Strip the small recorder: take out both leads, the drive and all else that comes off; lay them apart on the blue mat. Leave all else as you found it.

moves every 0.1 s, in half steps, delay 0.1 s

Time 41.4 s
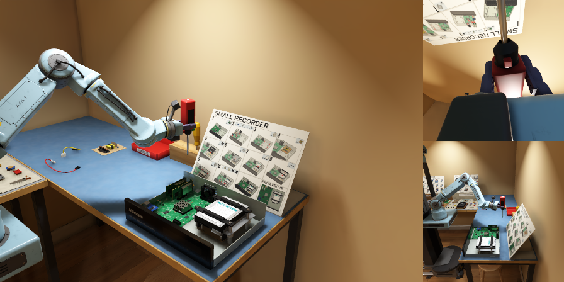C521 R488603549580507560440500580041e386546513

R521504390501514499500
R520506389501514499500
R518506390500512500500
R518504390500512500500e539488465
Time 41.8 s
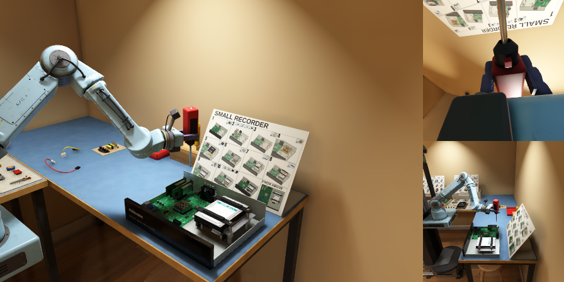C521 R492604525585507552448500585041e391543508

R520504391500514500500e542490462
R520506389500514500500
R518508393501512501500
R517514397501512501500
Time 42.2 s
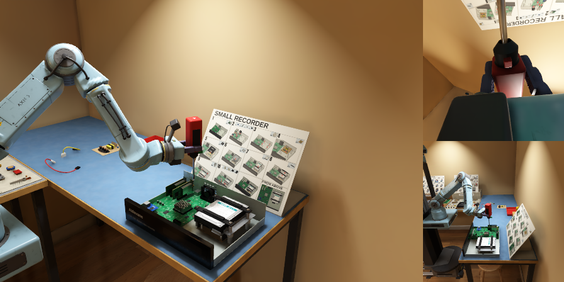C521 R496605501590507544456500590041e400541501

R515520404500512500500
R511526431500508500500
R506528460500504500500
R502518484
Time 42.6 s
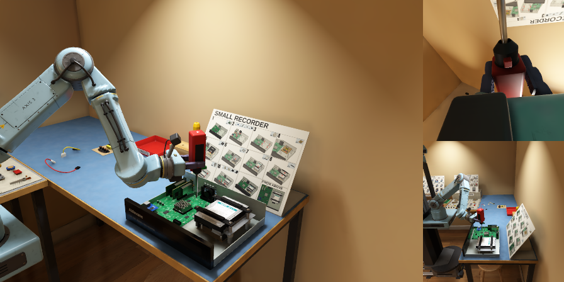C521 R499610480593507536464500593041e411545494

R501506496
hold
hold
hold
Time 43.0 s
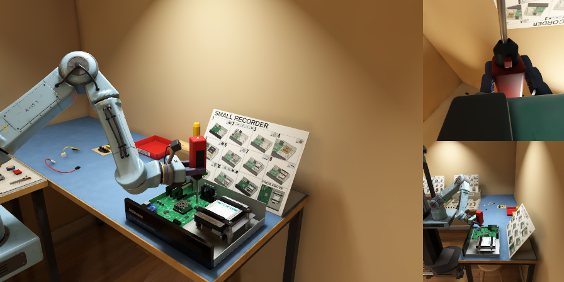C521 R500612479593507536464500593041e412545494

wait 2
R500504500
R501516499501502499500
R501522499
R500518500
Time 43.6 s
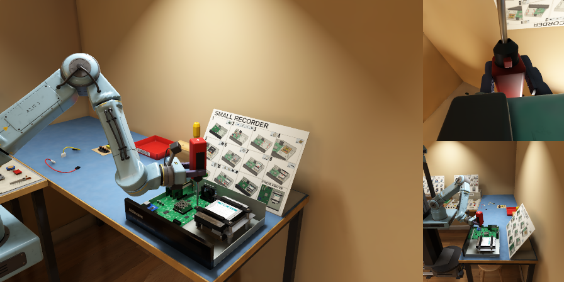C521 R500614479593506535465500594041e413548495

R500514500
hold
hold
hold
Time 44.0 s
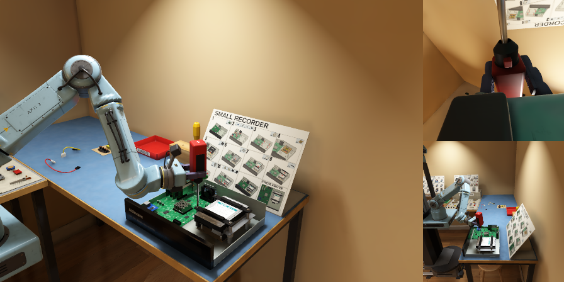C521 R500615479593506535465499594041e414548495

hold
hold
hold
hold
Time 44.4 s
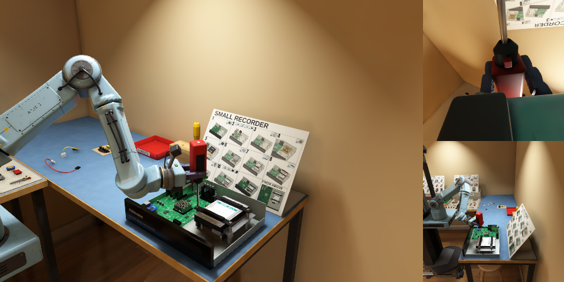C521 R500615479593506535465499594041e414548495

hold
hold
hold
hold
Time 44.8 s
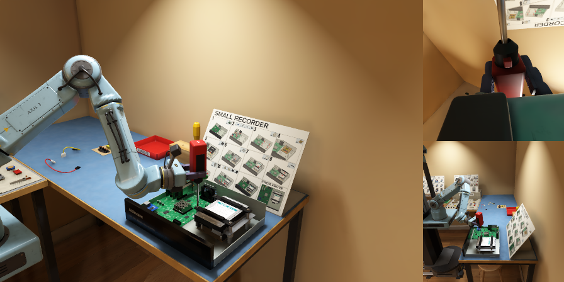C521 R500615479593506535465499594041e414548495

hold
R501512504
hold
hold
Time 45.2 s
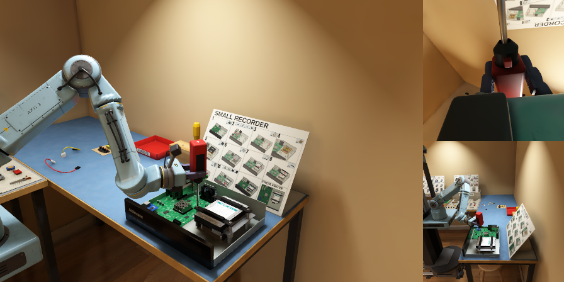C521 R500614479593506535465499594041e414548495

hold
hold
R499512504
hold
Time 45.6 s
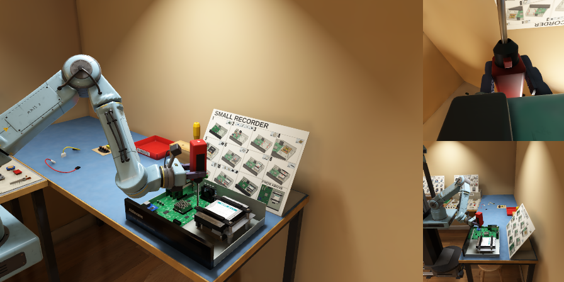C521 R500614479593506535465499594041e414548495

hold
R501512504
hold
hold
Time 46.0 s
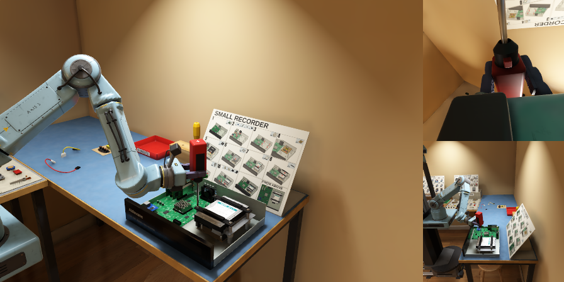C521 R500614479593506535465499594041e413548495

hold
hold
R500512503
hold
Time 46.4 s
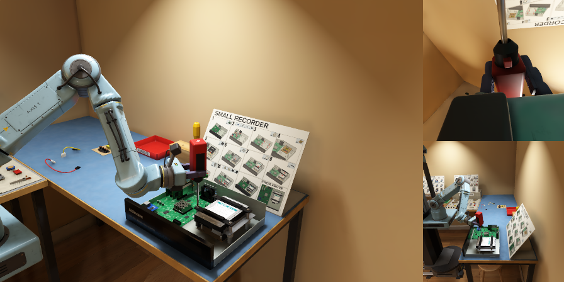C521 R500614479593506535465499594041e413548495

hold
R501512504
hold
hold
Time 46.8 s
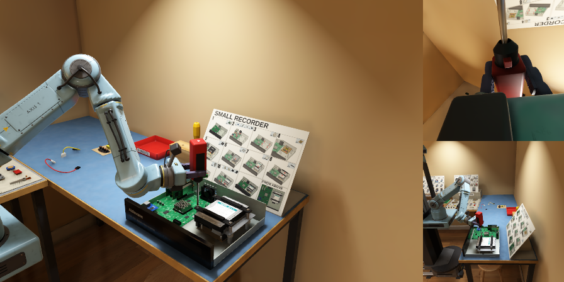C521 R500614479593506535465499594041e413548495

hold
hold
hold
R500512503
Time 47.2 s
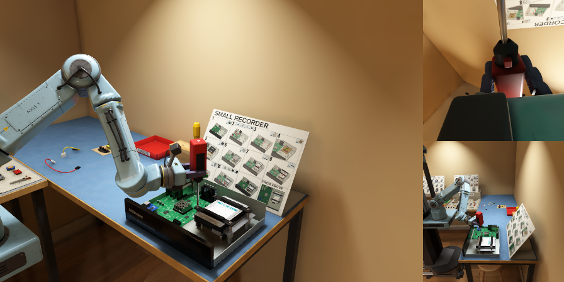C521 R500614479593506535465499594041e413548495

R500508503
R500494503
R504476499
R520460483
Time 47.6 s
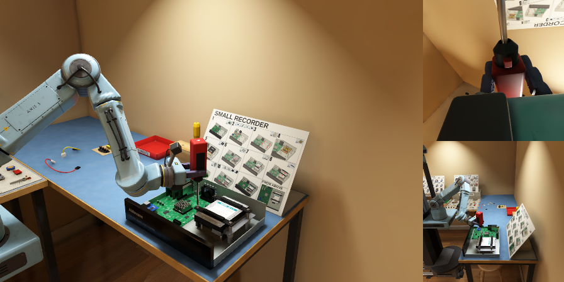C521 R500613479593507535465500593041e413547495

R541460465
R566476447
R577492436
R580504433
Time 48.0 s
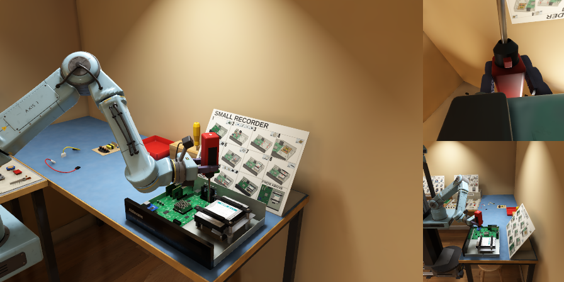C521 R511606471593507535465500594041e416545490

R573510440
R549518458
R527524476
R509516492
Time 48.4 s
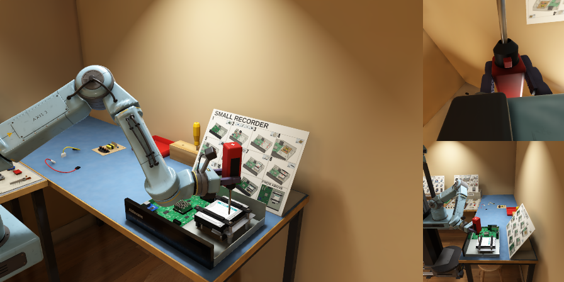C521 R524610460593506535465500594041e428554481

hold
R500500500
hold
R500500500
hold
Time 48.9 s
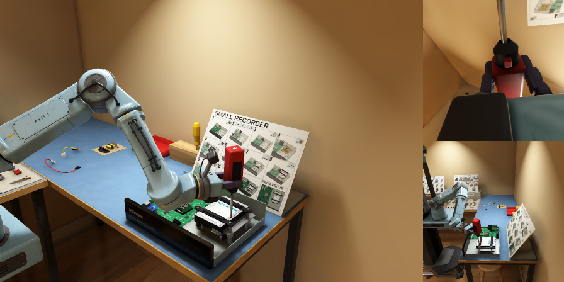C521 R525611459593506535465500594041e429555481

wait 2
R500508500
R501524499
R501528499
R500520500
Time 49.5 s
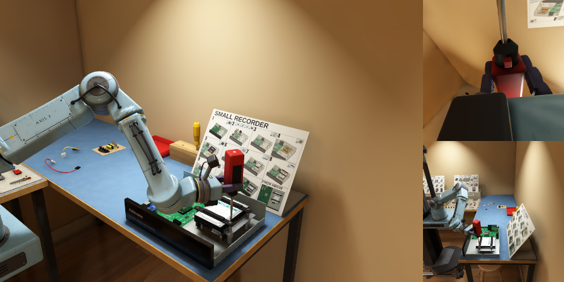C521 R525615459593507535465500594041e430557481

R499514501500500500500
hold
R500514503
hold
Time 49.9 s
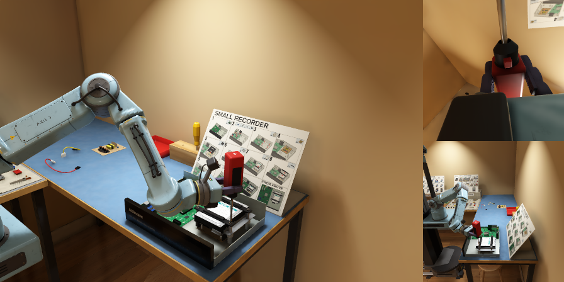C521 R525615459593506535465499594041e431558480

R500516503
hold
hold
hold
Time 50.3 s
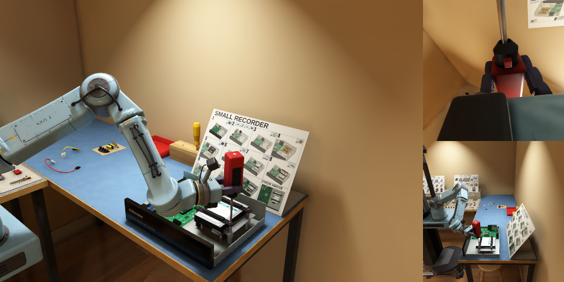C521 R525615459593506535465499594041e431558480

hold
R500516503
hold
R500514503
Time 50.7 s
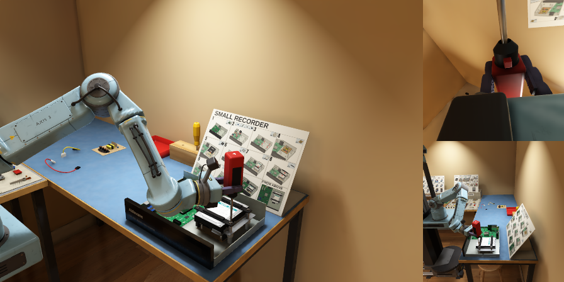C521 R525614459593506535465499594041e431558480

hold
hold
hold
hold
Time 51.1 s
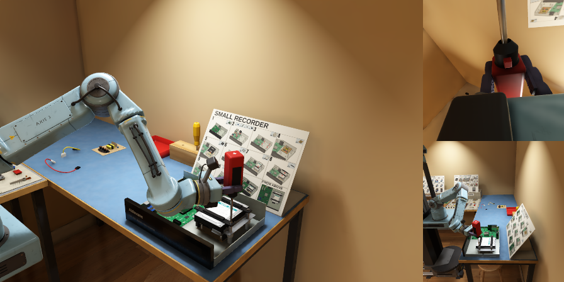C521 R525614459593506535465499594041e431557480

hold
hold
hold
hold
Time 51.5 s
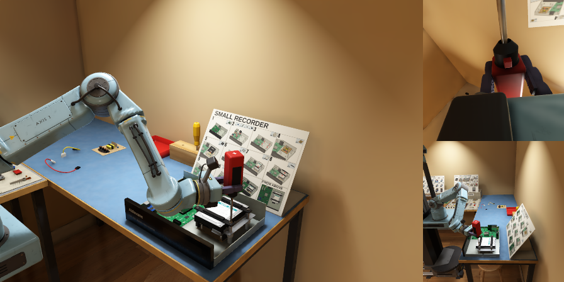C521 R525614459593506535465499594041e431557480

R501516504
hold
R500516503
R500516503
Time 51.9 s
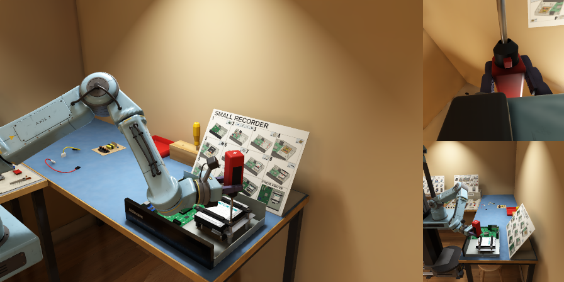C521 R525614459593506535465499594041e430557480

R500514503
hold
hold
hold
